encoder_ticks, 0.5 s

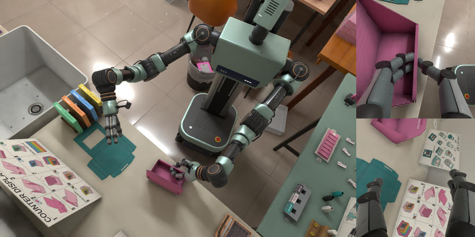R joints 52 37 77 70 -85 -25, 699 -362 188, 67 55 -51, 50 18 85, 126, tips 0 -75 145, 12 74 147, -12 74 146. L joints 68 -17 31 35 -88 14, 670 -100 24, -1 -68 -73, -100 5 -3, 0, tips 0 9 144, 12 -9 145, -12 -8 145. Torso joints 531. Base. Camera 950 -100 1039, -46 -8 -89, -39 91 12
2635,2465,2922,2849,1086,1762,126,0,-75,145,12,74,147,-12,74,146,2822,1855,2396,2449,1050,2208,0,0,9,144,12,-9,145,-12,-8,145,531,0,0,2048

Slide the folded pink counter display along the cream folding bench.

2634,2476,2924,2853,1093,1807,126,0,-75,145,12,73,146,-12,74,146,2831,1854,2373,2454,1059,2203,0,0,-13,132,12,11,135,-12,2,142,531,0,0,2048
